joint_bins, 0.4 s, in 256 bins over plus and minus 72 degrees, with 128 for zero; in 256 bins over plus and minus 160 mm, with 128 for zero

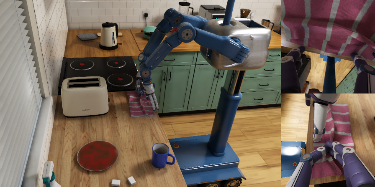R joints 116 -19 86 87 -39 -63, 593 36 35, 15 60 -79, 98 0 19, 0, tips 0 -4 146, 12 2 147, -12 6 148. L joints 115 -13 77 7 -49 106, 552 138 19, -22 4 -97, 15 -99 -8, 119, tips 0 69 146, 12 -68 147, -12 -67 147. Torso joints 840. Camera 908 1398 931, -18 -82 -54, -98 19 5

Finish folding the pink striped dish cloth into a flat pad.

126 129 124 124 128 131 0 128 128 128 128 128 128 128 128 128 128 128 128 128 128 128 242 128 128 128 128 128 128 128 128 128 128
